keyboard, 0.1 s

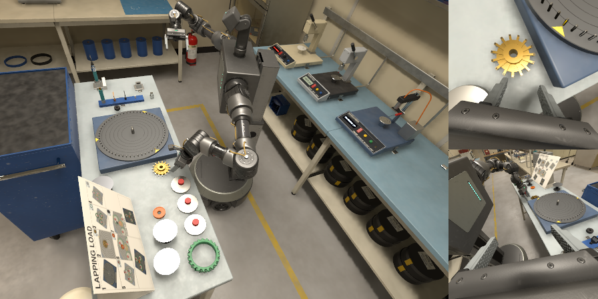R -177 764 1434, 17 48 -86, -97 -4 -22, 110. L -109 1064 793, -44 89 10, 22 -1 98, 62. Base. Camera 1093, 11 75 65, 99 -14 0

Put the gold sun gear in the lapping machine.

L> r2
